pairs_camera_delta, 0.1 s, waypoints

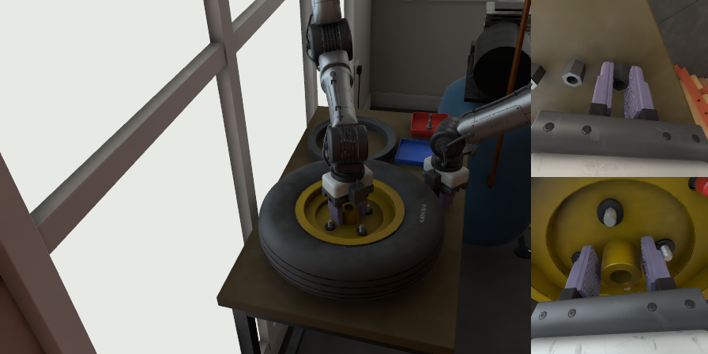R 179 75 1116, 10 80 59, 90 -32 29, 47. L 426 53 1244, 10 80 59, 46 49 -74, 16. Camera 837, -10 -80 -59

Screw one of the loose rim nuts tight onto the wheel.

R: position x=+0 y=-1 z=-1 rotation rx=-0.1 ry=+0.2 rz=-0.1 | L: position x=+0 y=-1 z=+0 rotation rx=+0.1 ry=+0.4 rz=+0.1 grip=-15
